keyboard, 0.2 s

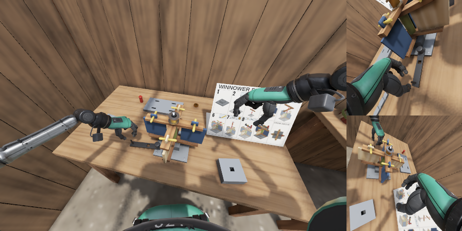R 260 299 274, -1 100 0, -69 0 73, 50, tips 15 14 124, 24 79 125, 6 79 125, -10 40 66, -22 39 59. L -223 501 328, 0 100 0, -84 0 -54, 29, tips 15 -25 124, 24 -69 125, 6 -69 126, -10 -41 66, -22 -39 60. Base. Head -3 41. Camera 591, 0 73 69, 100 -1 0

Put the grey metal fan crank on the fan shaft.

R> x1 L> f2 e1 ring 0 1 0
